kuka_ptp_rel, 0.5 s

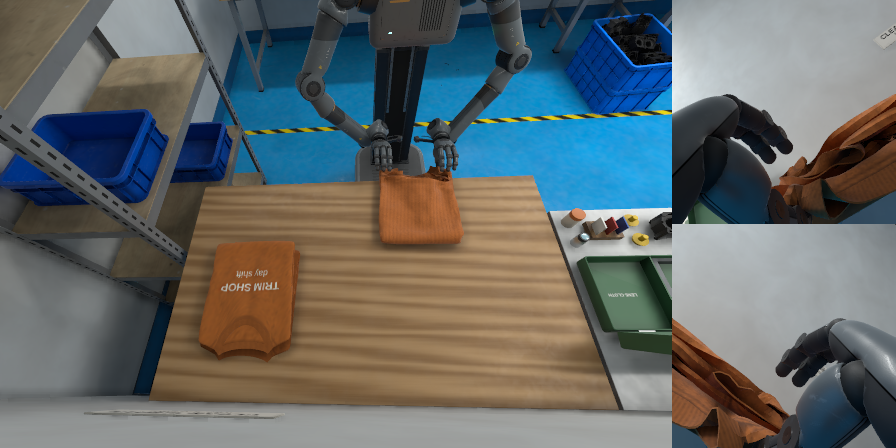R joints 28 35 -106 80 -71 -100 138, 423 -86 32, 91 1 -42, 42 0 91, 60, tips 17 9 124, 27 85 125, 6 87 125, -16 86 121. L joints 1 37 -68 80 -100 -77 141, 427 122 27, 90 -1 -43, -43 -2 -90, 52, tips 17 -16 124, 27 -84 125, 6 -86 125, -16 -85 121. Torso joints 695. Base. Camera 1157 -187 957, -48 -8 -87, -2 100 -8

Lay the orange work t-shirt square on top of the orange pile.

R: PTP_REL {A1 1.50, A2 2.77, A3 0.98, A4 5.40, A5 -0.01, A6 0.69, A7 -2.76}
R: GRIP(50.6)
R: SET_thumb({thumb_x 0.4, thumb_y 13.8, thumb_z 0.2})
R: SET_index({index_x -0.5, index_y -8.1, index_z 0.0})
R: SET_middle({middle_x 0.0, middle_y -5.8, middle_z 0.0})
R: SET_ring({ring_x 0.5, ring_y -8.9, ring_z 0.0})
L: PTP_REL {A1 -0.33, A2 3.02, A3 1.21, A4 6.63, A5 1.63, A6 1.79, A7 -3.59}
L: GRIP(54.5)
L: SET_thumb({thumb_x -0.9, thumb_y 20.3, thumb_z 2.2})
L: SET_index({index_x 0.2, index_y -4.5, index_z -0.8})
L: SET_middle({middle_x 0.0, middle_y -1.6, middle_z 0.1})
L: SET_ring({ring_x 0.5, ring_y 1.6, ring_z 0.0})
